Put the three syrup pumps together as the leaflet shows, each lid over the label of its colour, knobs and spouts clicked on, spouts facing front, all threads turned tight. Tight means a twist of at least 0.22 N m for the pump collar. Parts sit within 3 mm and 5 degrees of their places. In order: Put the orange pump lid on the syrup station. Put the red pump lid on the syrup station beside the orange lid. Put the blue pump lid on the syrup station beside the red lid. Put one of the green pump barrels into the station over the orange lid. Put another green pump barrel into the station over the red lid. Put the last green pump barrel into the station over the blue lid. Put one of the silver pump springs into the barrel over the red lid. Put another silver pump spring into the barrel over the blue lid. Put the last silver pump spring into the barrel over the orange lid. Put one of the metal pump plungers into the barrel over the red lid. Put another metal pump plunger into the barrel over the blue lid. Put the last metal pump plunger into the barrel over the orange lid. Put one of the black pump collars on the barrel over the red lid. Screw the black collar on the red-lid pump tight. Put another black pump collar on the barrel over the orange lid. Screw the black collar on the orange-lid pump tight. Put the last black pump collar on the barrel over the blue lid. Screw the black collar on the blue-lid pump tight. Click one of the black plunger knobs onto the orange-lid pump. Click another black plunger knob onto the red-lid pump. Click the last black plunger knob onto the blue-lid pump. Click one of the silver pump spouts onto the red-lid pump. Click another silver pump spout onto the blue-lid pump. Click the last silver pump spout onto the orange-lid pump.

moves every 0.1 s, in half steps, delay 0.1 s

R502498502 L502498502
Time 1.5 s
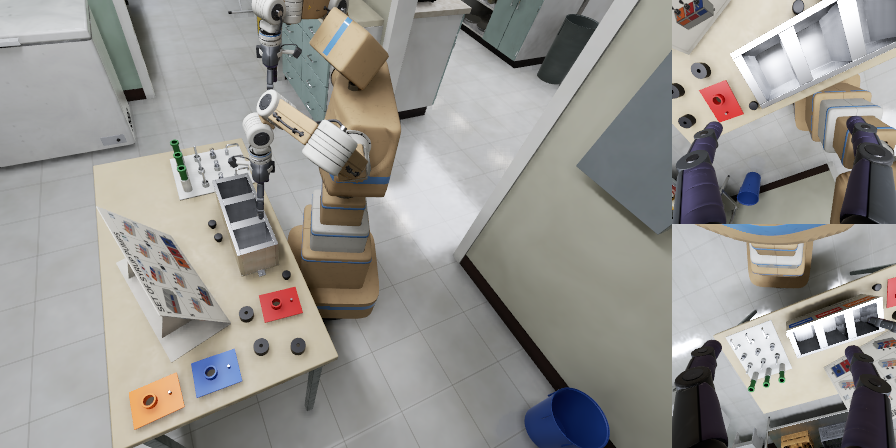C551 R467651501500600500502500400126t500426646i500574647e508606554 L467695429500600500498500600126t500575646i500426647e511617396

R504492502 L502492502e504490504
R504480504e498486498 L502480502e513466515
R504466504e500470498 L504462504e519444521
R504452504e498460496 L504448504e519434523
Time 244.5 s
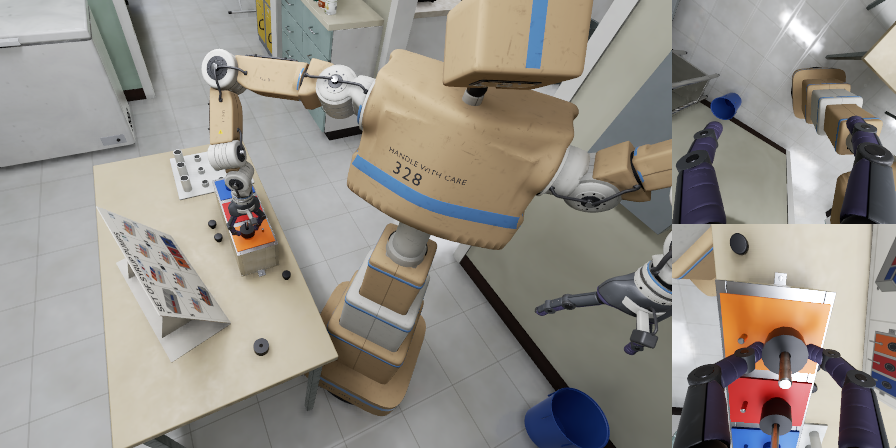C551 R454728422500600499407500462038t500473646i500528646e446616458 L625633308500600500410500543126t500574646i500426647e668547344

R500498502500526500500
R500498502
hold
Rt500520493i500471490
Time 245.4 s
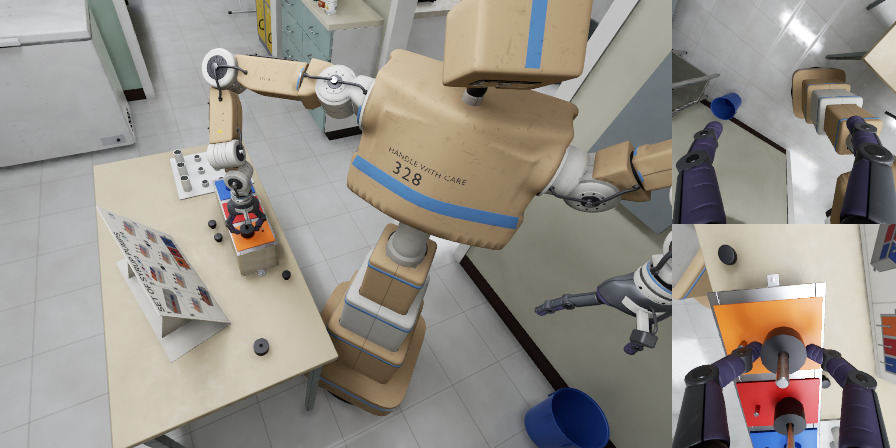C551 R453728422500600499412499453045t500469646i500531646e446616458 L625633308500600500410500543126t500574646i500426647e668547344

R502498502500386500500t500493500i500505500
R504496502500386500500
R504496500500388502500t500499500
R502498500500388502500
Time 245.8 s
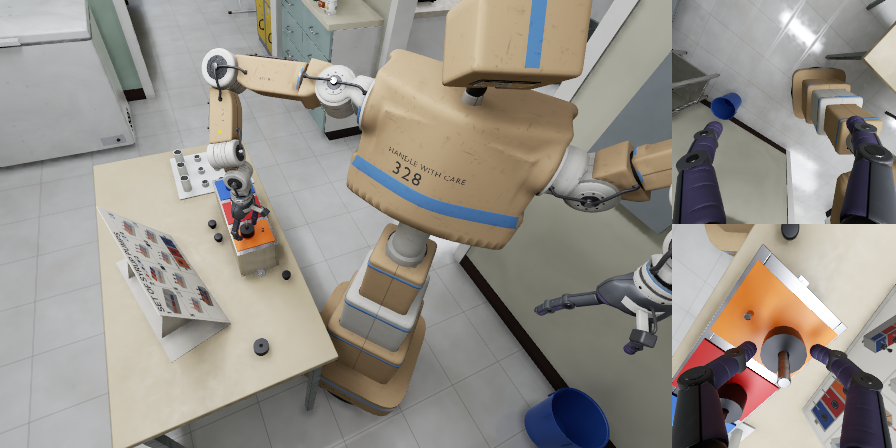C551 R453728422500600499465499406056t500463646i500535646e446616458 L625633308500600500410500543126t500574646i500426647e668547344

R502498502502388502500
R502498502502388502500
R504496500500386500500
R502496500500386500500
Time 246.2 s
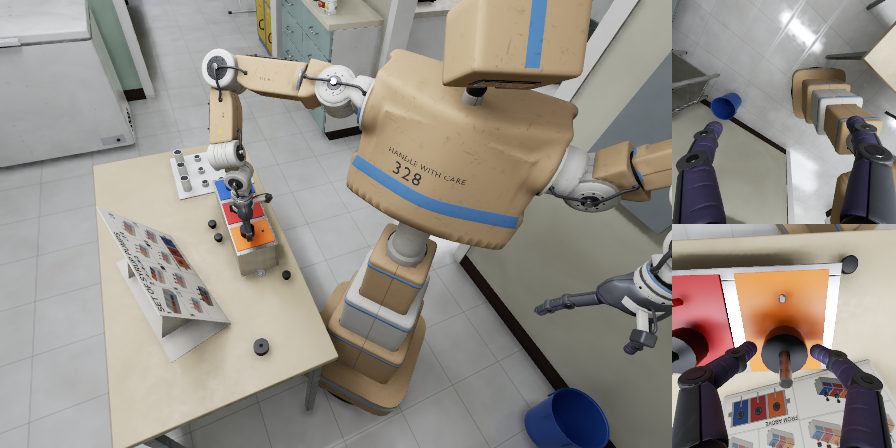C551 R453728422500600500543500410055t500463646i500535646e446616458 L625633308500600500410500543126t500574646i500426647e668547344

R502496502500386500500
R502498502500388502500
R502498500500388502500
R504498500500384502500
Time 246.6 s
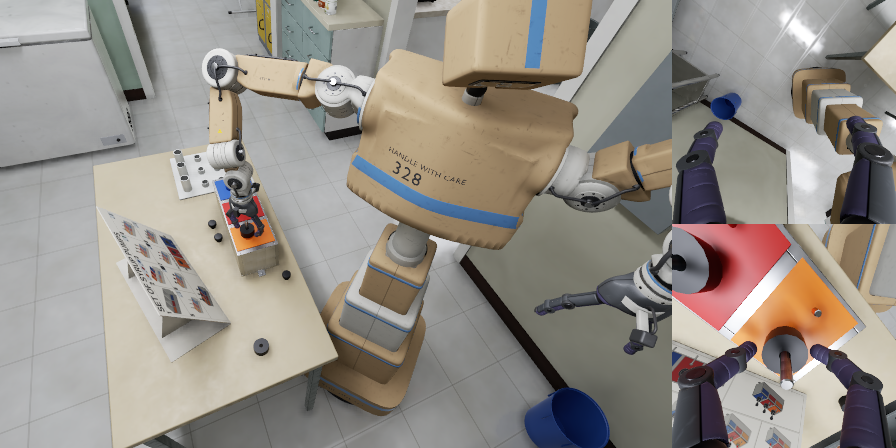C551 R453728422500600499598500479055t500463646i500535646e446616458 L625633308500600500410500543126t500574646i500426647e669547344

R504496500500386500500
R502496502500388500500
R502498502500388502500
R502498500500386502500
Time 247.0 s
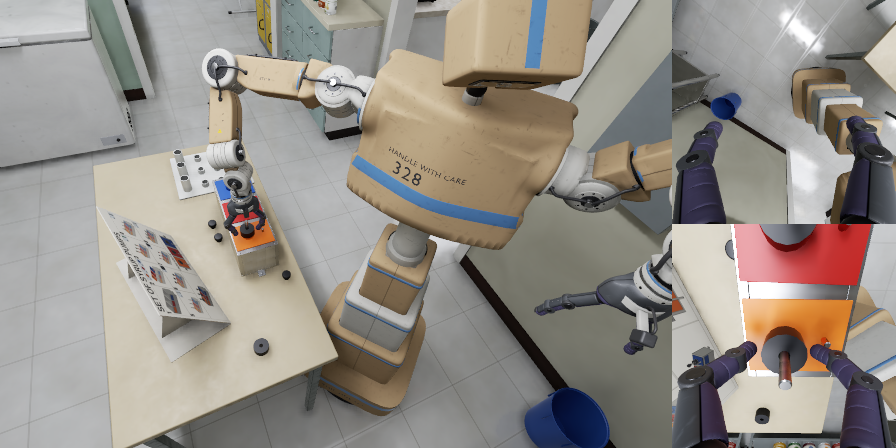C551 R453728422500600499587500549055t500463646i500535646e446616458 L625633308500600500410500543126t500574646i500426647e668547344

R502496500500386502500
R502496502500388502500
R504498502500386500500
R502498500500388500500
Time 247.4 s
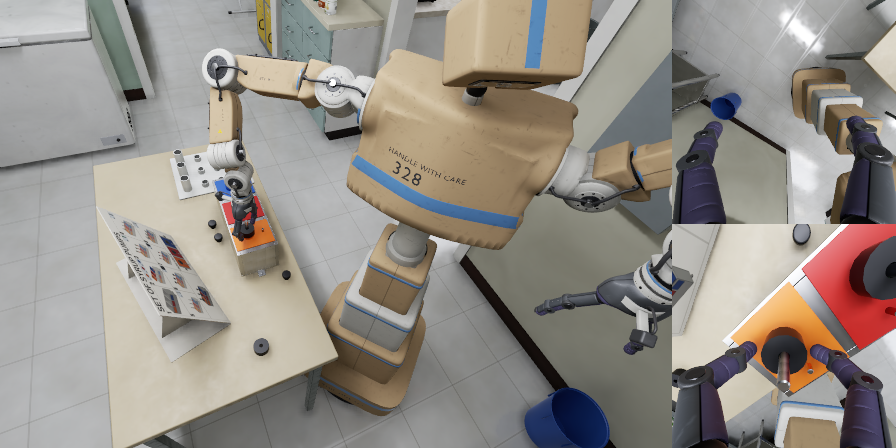C551 R453728422500600499524501597055t500463646i500535646e446616458 L625633308500600500410500543126t500574646i500426647e668547344

R502496500500388502500
R502496502500388502500
R504498502500388500500t500505500i500496500
R502498502500388500500
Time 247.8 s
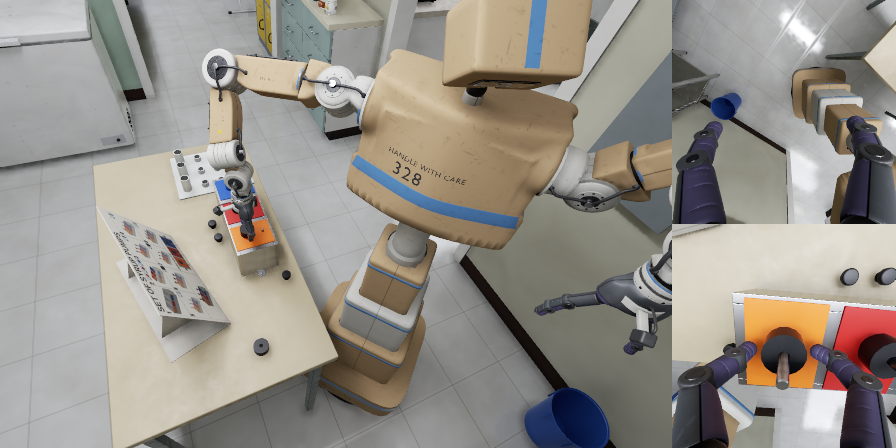C551 R453728422500600499445500584055t500463646i500535646e446616458 L625633308500600500410500543126t500574646i500426647e668547344

R502498500500394502500t500505500i500496500
R502496500500434502500t500505500i500496500
R504496500500482500500t500505500i500496500
R502498502500540500500t500505500i500496500
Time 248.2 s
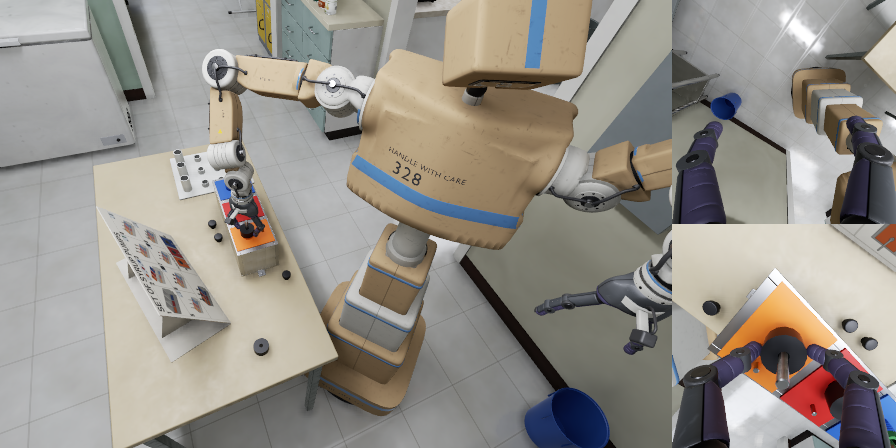C551 R453728422500600499408500540044t500470646i500530646e446616458 L625633308500600500410500543126t500574646i500426647e668547344

R502500502500586500500t500501500i500500501e496498496
R502500500500610500500t500510497i500486497
R500498500498612500500t500519494i500473491
R502498502500614500500t500527490i500463484
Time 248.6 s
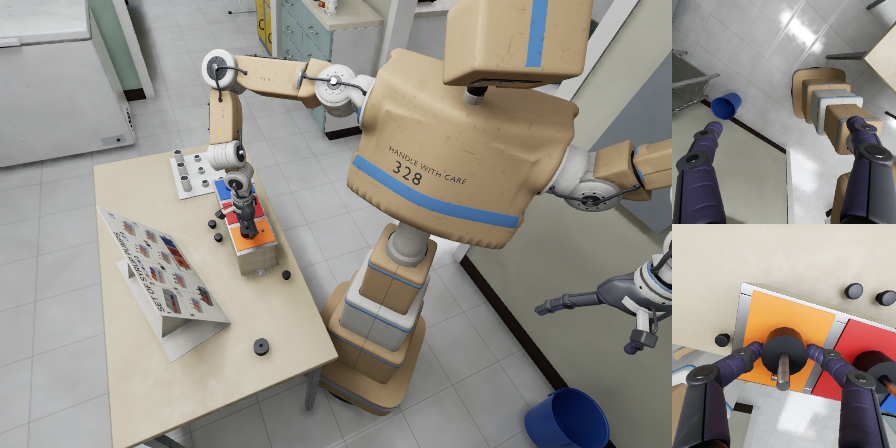C551 R453728422500600499455500589039t500472646i500528646e446616458 L625633308500600500410500543126t500574646i500426647e669547344

R502496502500614500500
R502498502500614498500t500527490i500463484
R502498502500612500500
R502496502500614500500
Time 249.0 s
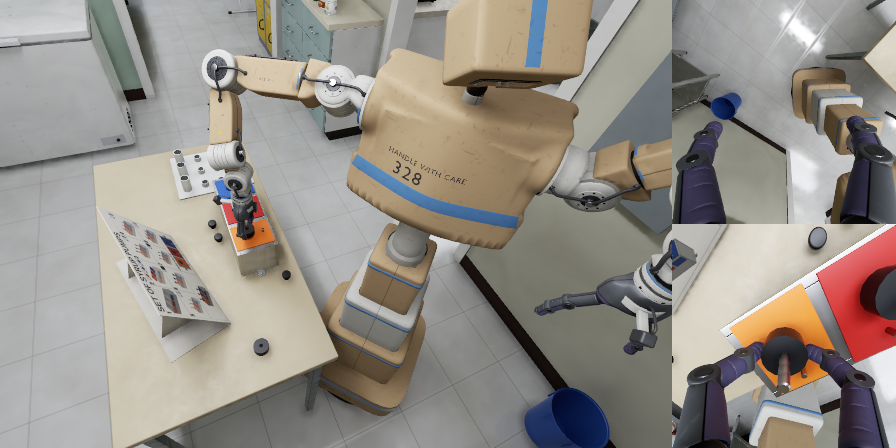C551 R453728422500600500534500594038t500473646i500528646e446616458 L625633308500600500410500543126t500574646i500426647e669547344

R502496502500614500500
R502498500500612500500
R502498500500614500500
R502496500500616500500
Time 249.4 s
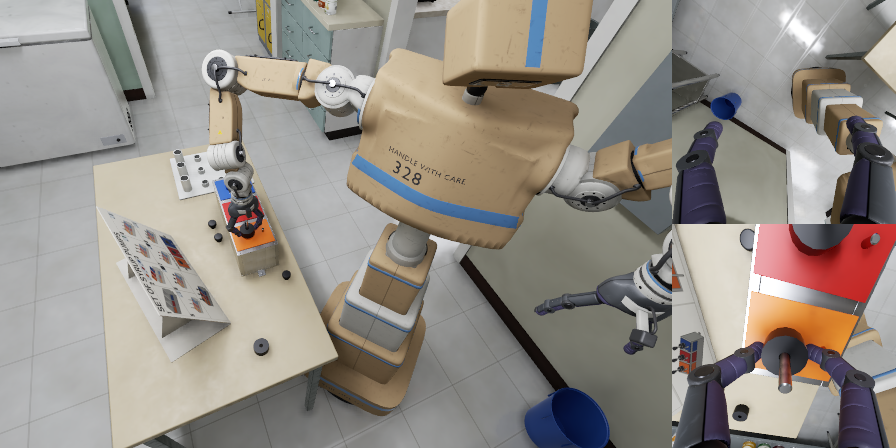C551 R453728422500600500592500540038t500473646i500528646e446616458 L625633308500600500410500543126t500574646i500426647e669547344

R502496500498614500500
R502498500498612500500
R502498500500612500500
R502496500500614498500
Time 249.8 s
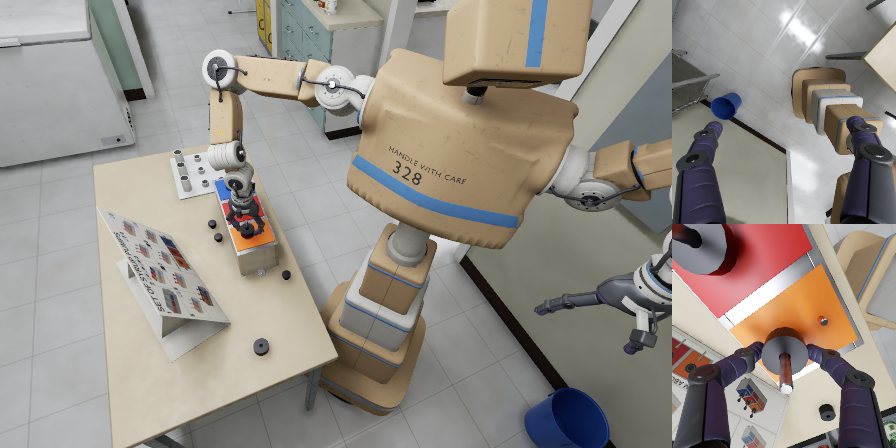C551 R453728422500600499595500469038t500473646i500528646e446616458 L625633308500600500410500543126t500574646i500426647e669547344

R502496500498614498500
R502498500500612500500
R502498500500612500500e496500496
R502498500500612500500
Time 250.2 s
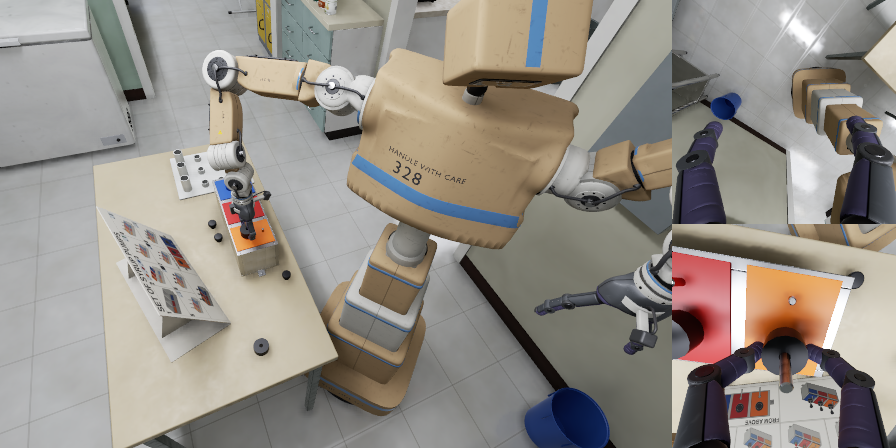C551 R453728422500600500533500406038t500473646i500528646e446616458 L625633308500600500410500543126t500574646i500426647e668547344

R500496500498612500500
R500496500498614500500
R500498500498616500500
R500498500500614500500
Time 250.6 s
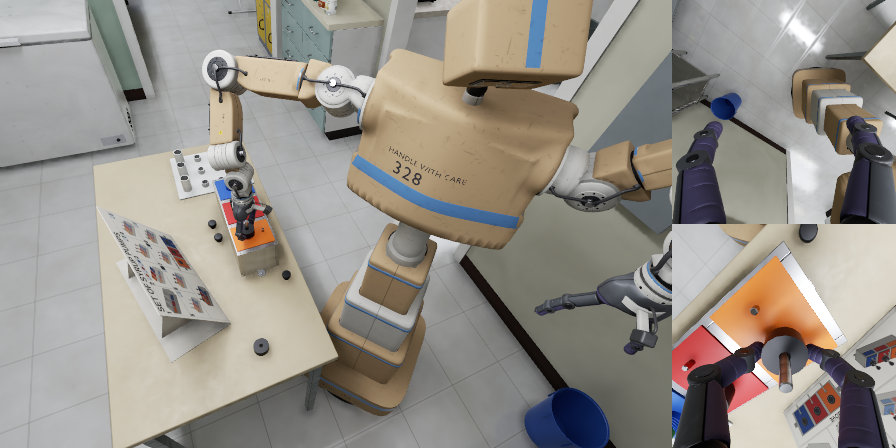C551 R453729422500600499454499411038t500473646i500528646e446616458 L625633308500600500410500543126t500574646i500426647e668547344

R500498500500614500500
R500498502498612500500
R500496502498606500500
R500496502500568500500
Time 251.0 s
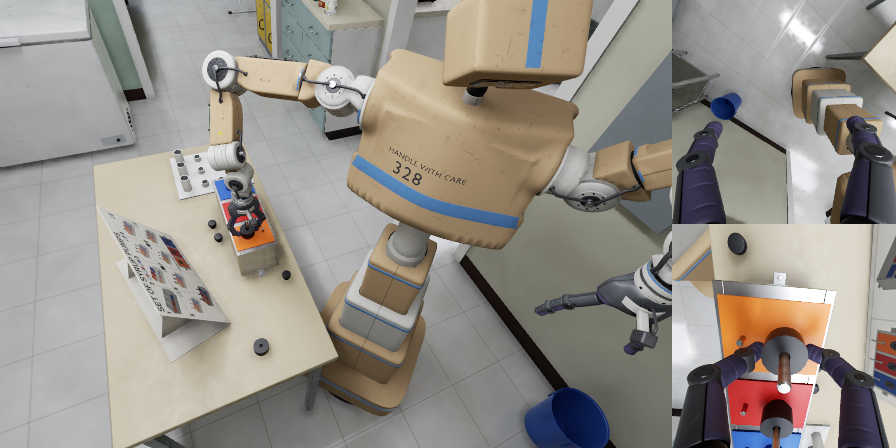C551 R453729422500600499404500471038t500473646i500528646e446617458 L625633308500600500410500543126t500574646i500426647e668547344

hold
hold
hold
Rt500514496i500480494
R500496502500492502500t500499500i500499500
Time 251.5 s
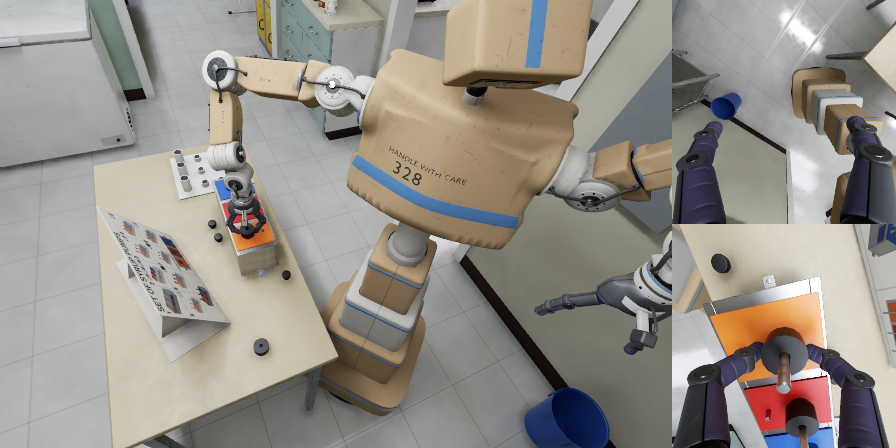C551 R453729422500600500402500483038t500473646i500528646e446617458 L625633308500600500410500543126t500574646i500426647e668547344

R500496502500456502500t500498500i500502500
R502496502500414500500t500496500i500504500
R502496502500390500500t500494500i500508500
R502496500500388500500t500493500
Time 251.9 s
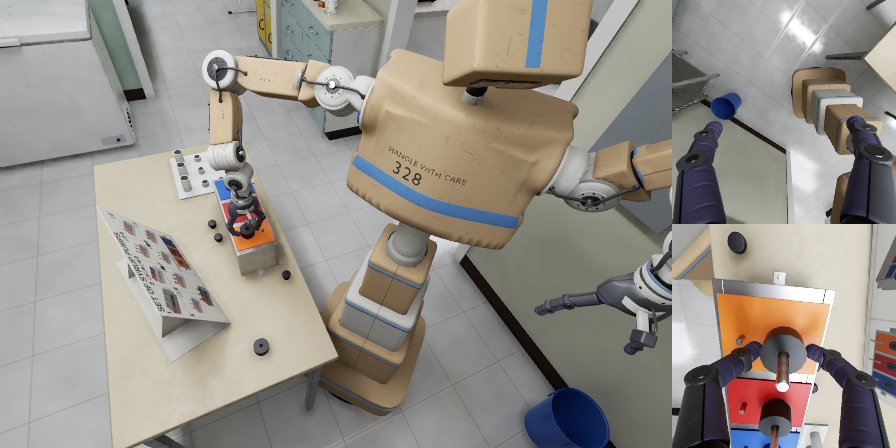C551 R453728422500600500422500437047t500468646i500531646e446616458 L625633308500600500410500543126t500574646i500426647e668547344

R502498500500386502500t500495500i500504500
R504498500500388502500t500498500
R504498502500384500500
R504496502500386500500
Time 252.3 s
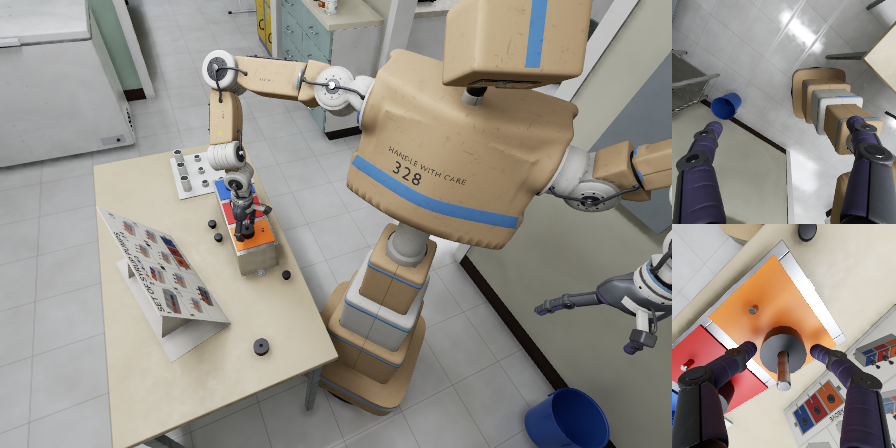C551 R453728422500600499482499402055t500463646i500535646e446617458 L625633308500600500410500543126t500574646i500426647e669547344

R502496502500386500500
R502496500500386502500
R502498500500388502500
R502498500500386502500
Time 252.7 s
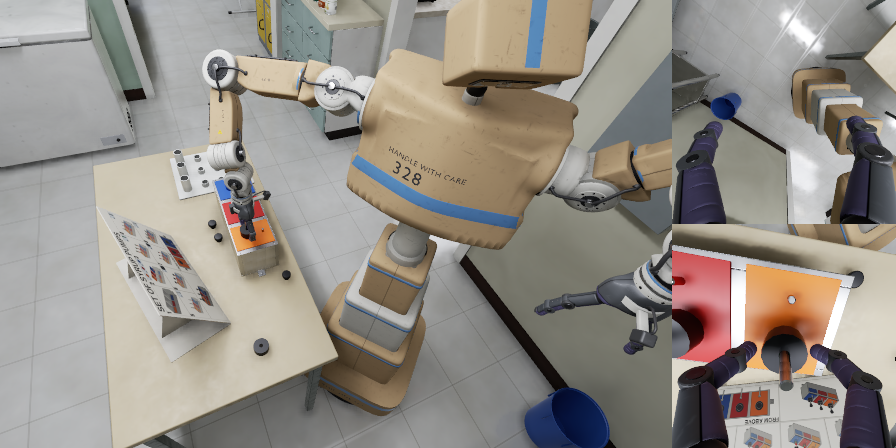C551 R453728422500600499560499420055t500463646i500535646e446616458 L625633308500600500410500543126t500574646i500426647e669547344

R502498502500388500500
R502496502500386500500
R502496502500390502500
R504496500500386502500
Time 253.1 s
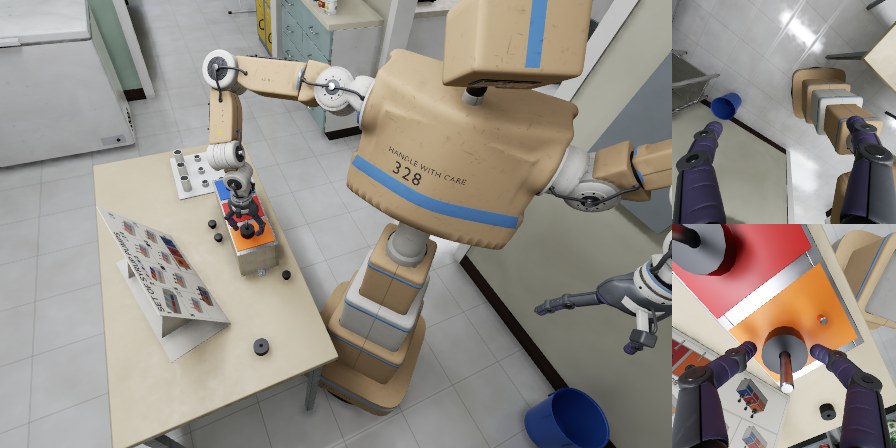C551 R453728422500600499600500499055t500463646i500535646e446616459 L625633308500600500410500543126t500574646i500426647e669547344

R504498500500388502500
R502498500500388502500
R502498502500386502500
R502496502500390502500
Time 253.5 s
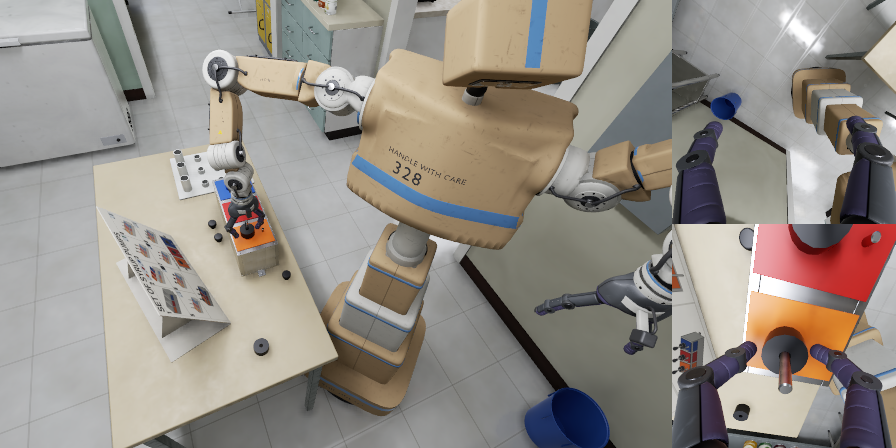C551 R453728422500600499576501565055t500463646i500535646e446617458 L625633308500600500410500543126t500574646i500426647e669547344

R502496500500388500500
R502496500500386500500
R504498500500386502500
R502498502500386502500
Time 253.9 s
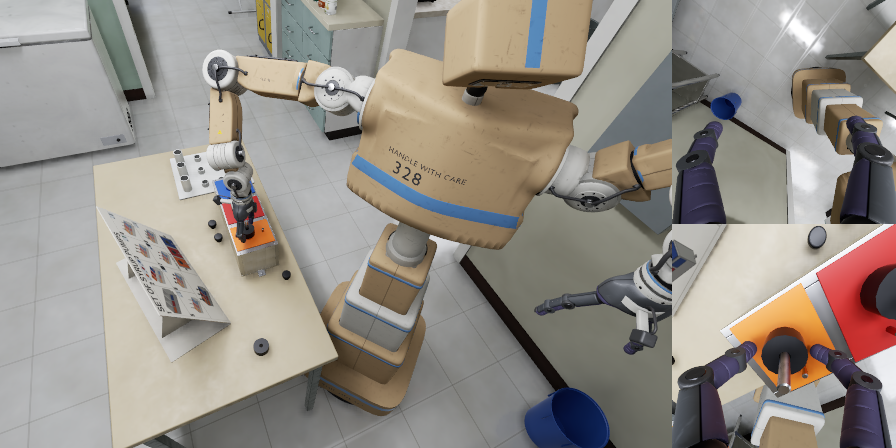C551 R453728422500600499506501600055t500463646i500535646e446617458 L625633308500600500410500543126t500574646i500426647e669547344

R502498502500386502500
R502496502500386500500t500505500i500495500
R504496500500388500500
R502498500500396502500t500505500
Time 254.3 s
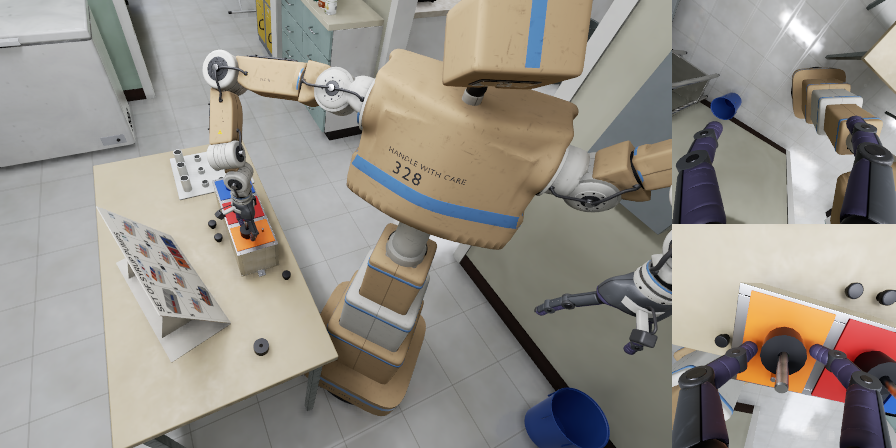C551 R453728422500600499424501565049t500466646i500533646e446617459 L625633308500600500410500543126t500574646i500426647e669547344

R502498500500434502500t500505500i500495500
R502496502500482500500t500505500i500495500
R502498502500540500500t500505500i500495500
R502500502500586500500t500505499i500493499
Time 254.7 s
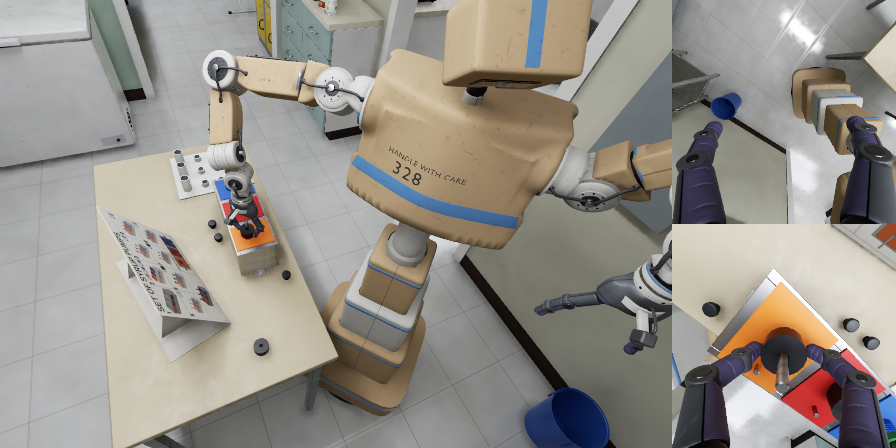C551 R453728422500600500414500551042t500470646i500529647e446617458 L625633308500600500410500543126t500574646i500426647e669547344

R502498500500608500500t500515496i500479494
R502498500500616500500t500524491i500467486
R502498500500614500500t500526490i500463484
R502498500500614500500t500527490i500462483e496498494
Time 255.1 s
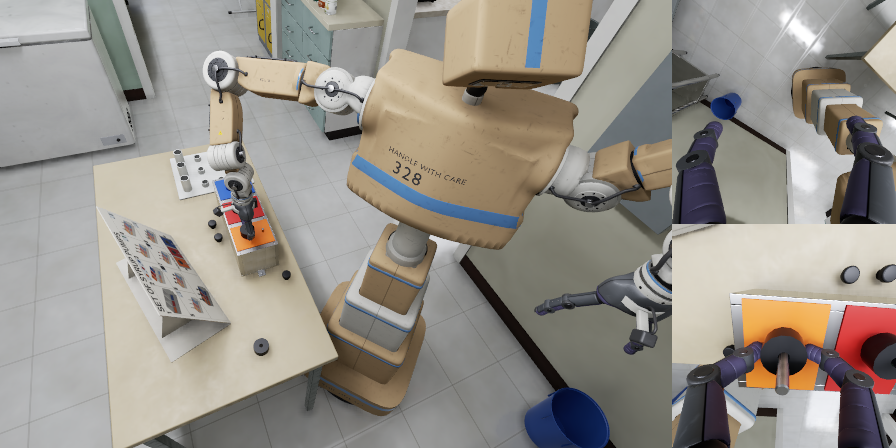C551 R453729422500600500476500597038t500472646i500527646e446617458 L625633308500600500410500543126t500574646i500426647e669547344

R502496502498614500500
R502496502498614500500
R502498502500612500500
R502498500500614498500
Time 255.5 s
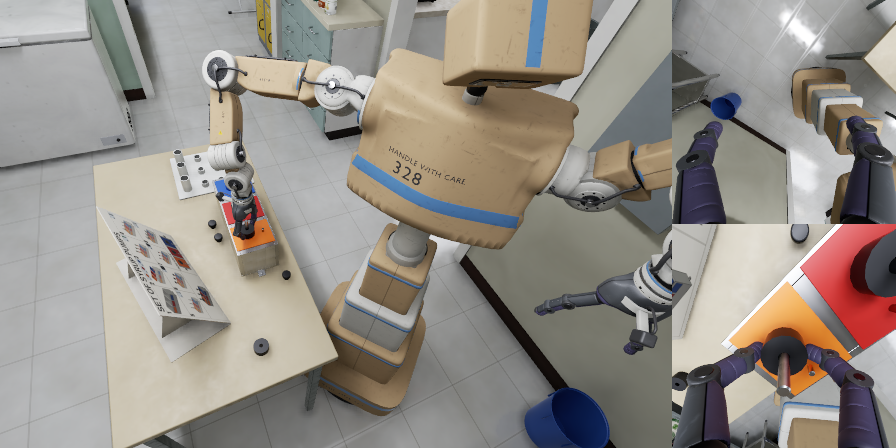C551 R453729422500600499555501584038t500473646i500527646e446617458 L625633308500600500410500543126t500574646i500426647e669547344

R502496500500612500500
R502496500500612500500
R502498500500612500500
R502498500500616500500
